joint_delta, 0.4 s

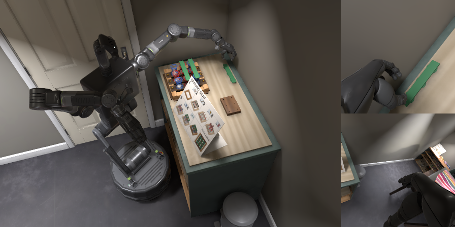R joints -10 146 39 114 -63 58 -124, 398 -174 463, 0 0 -100, 100 0 0, 96, tips 15 -12 123, 21 106 124, 4 106 125, -13 107 122, -28 104 102. L joints 45 97 -74 50 127 -36 -23, 268 834 147, 0 0 -100, -82 -58 0, 43, tips 15 -18 124, 24 -76 125, 6 -76 125, -10 -40 66, -21 -39 60. Torso joints 370. Base. Camera 1108 -592 1607, -45 42 -79, 75 66 -8

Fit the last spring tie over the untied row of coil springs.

L427446506504298590849501t500500500i500500500r500500500l500500500 B500500500
